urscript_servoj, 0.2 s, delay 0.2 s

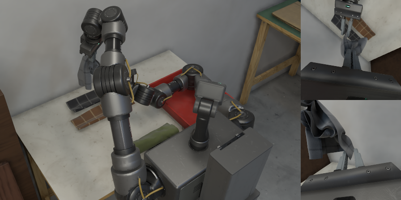R joints 83 18 -91 117 40 -64 -130, 607 45 175, 86 48 16, 48 -87 0, 20. L joints 152 -6 -137 53 -78 67 166, 569 100 321, 30 -7 -95, -43 88 -20, 3. Torso joints 456. Base. Camera -475 658 1212, 56 -46 -69, -61 -79 3
servoj([1.4419, 0.3137, -1.5827, 2.0417, 0.6947, -1.1149, -2.2665]) # right
rq_move(208) # right
servoj([2.6504, -0.1005, -2.3876, 0.9333, -1.3531, 1.1641, 2.9056]) # left
rq_move(249) # left
set_torso([0.456])
set_base([0.000, 0.000, 0.0000])

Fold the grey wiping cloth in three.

servoj([1.4470, 0.3073, -1.6241, 2.0244, 0.7795, -1.0809, -2.3105]) # right
rq_move(201) # right
servoj([2.6433, -0.1211, -2.4263, 0.9061, -1.3396, 1.1989, 2.8963]) # left
rq_move(245) # left
set_torso([0.453])
set_base([0.000, 0.000, -0.0001])
